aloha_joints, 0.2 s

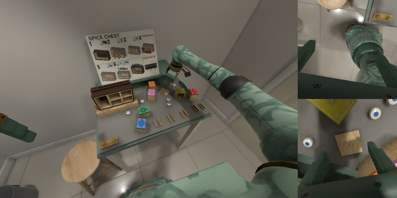R joints 76 34 -60 62 103 -109 16, 621 -301 910, 8 7 -99, -66 75 0, 71. L joints 146 70 -109 136 161 -119 107, 307 275 1125, 0 0 -100, 0 -100 0, 110. Torso joints 312. Base. Head -16 48. Camera 152 -21 1346, 64 -18 -74, -27 -96 0
[2.548, 1.214, -1.895, 2.382, 2.808, -2.083, 1.863, 1.00, 1.322, 0.602, -1.047, 1.089, 1.798, -1.911, 0.279, 0.64, 0.312, 0.000, 0.000, 0.000, -0.274, 0.840]

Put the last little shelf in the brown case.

[2.548, 1.213, -1.895, 2.381, 2.808, -2.083, 1.863, 1.00, 1.278, 0.568, -1.043, 1.024, 1.727, -1.828, 0.207, 0.64, 0.312, 0.000, 0.000, 0.000, -0.271, 0.840]
